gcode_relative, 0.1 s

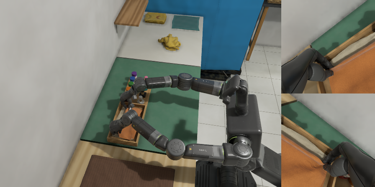R 770 -111 46, -7 6 -100, 100 3 -7, 0, tips 15 38 124, 23 49 125, 7 50 125, -10 43 56, -22 42 51. L 770 104 47, -7 -7 -99, -100 2 7, 0, tips 16 -38 126, 24 -52 126, 7 -50 126, -11 -43 56, -22 -42 51. Base. Camera 428 991 1327, 15 -69 -71, -98 -21 -1

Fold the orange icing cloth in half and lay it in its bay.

T1 G91 G1 X1.4 Y0.1 Z-1.7 A0.0 B0.0 C0.0 S0.3
T2 G91 G1 X0.7 Y0.1 Z-1.8 A0.0 B0.0 C0.0 S0.4
